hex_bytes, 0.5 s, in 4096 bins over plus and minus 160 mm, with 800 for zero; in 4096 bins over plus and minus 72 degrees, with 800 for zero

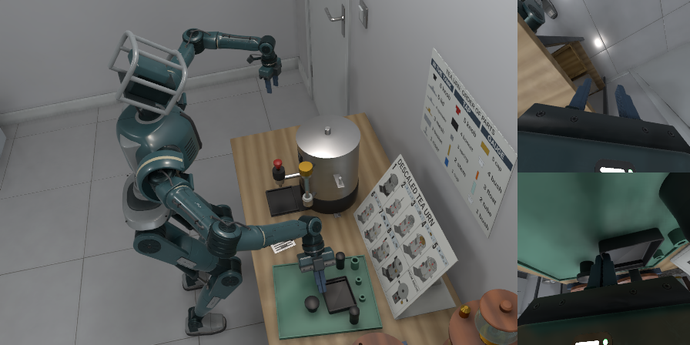R 40 1400 833, 12 82 -56, 98 -1 20, 2. L -88 1300 1771, 1 100 0, 52 -1 85, 44. Base. Camera 1432, -8 71 69, 99 11 0

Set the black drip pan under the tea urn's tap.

7547DB6A3800800800FFF800800800800800800986800800800
